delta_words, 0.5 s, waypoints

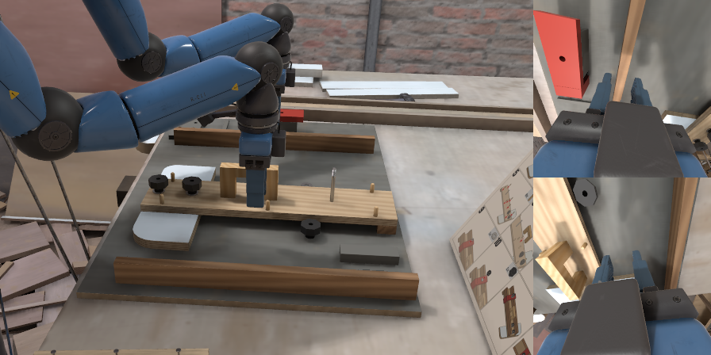R -7 492 893, 0 100 0, -8 0 -100, 34. L 27 518 1320, 0 100 0, -6 0 -100, 35. Base. Camera 1411, 1 46 89, 100 -2 0

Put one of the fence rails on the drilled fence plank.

R right 15 down 39 near 119 ccw 1 L right 0 open 1 B500500500
